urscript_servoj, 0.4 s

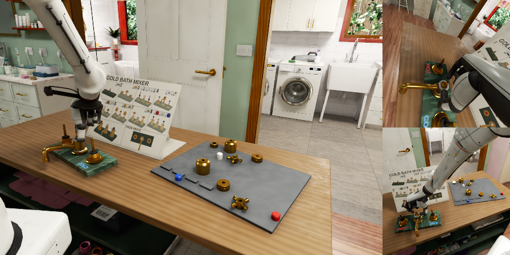R joints 2 24 116 66 31 -102, 628 104 82, -4 14 -99, 87 49 3, 24, tips 24 34 155, 24 97 157, 9 62 93, -14 61 82, -30 57 75. Torso joints 547. Base. Camera -191 -369 464, 93 6 -36, 8 -100 2
servoj([0.0353, 0.4202, 2.0292, 1.1533, 0.5335, -1.7734])
rq_move(210)
set_thumb([0.024, 0.034, 0.155])
set_index([0.024, 0.097, 0.157])
set_middle([0.009, 0.062, 0.093])
set_ring([-0.014, 0.061, 0.082])
set_little([-0.030, 0.057, 0.075])
set_torso([0.547])
set_base([0.000, 0.000, 0.0000])

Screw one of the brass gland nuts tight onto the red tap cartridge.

servoj([0.0360, 0.3345, 2.0157, 0.9638, 0.5761, -1.5846])
rq_move(207)
set_thumb([0.023, 0.033, 0.155])
set_index([0.024, 0.099, 0.156])
set_middle([0.009, 0.062, 0.104])
set_ring([-0.015, 0.059, 0.091])
set_little([-0.030, 0.056, 0.082])
